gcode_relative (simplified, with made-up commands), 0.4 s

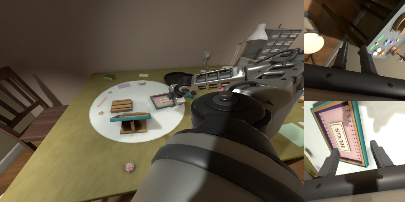R 266 -566 64, 41 -34 -85, -66 54 -53, 63. L 410 442 165, 38 50 -78, 24 76 60, 24. Base. Head -57 38. Camera 87 -72 464, 43 -66 -62, -84 -55 0

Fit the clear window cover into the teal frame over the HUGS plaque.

T1 G91 G1 X-22.2 Y25.3 Z52.9 A0.0 B0.0 C0.0 S69.5
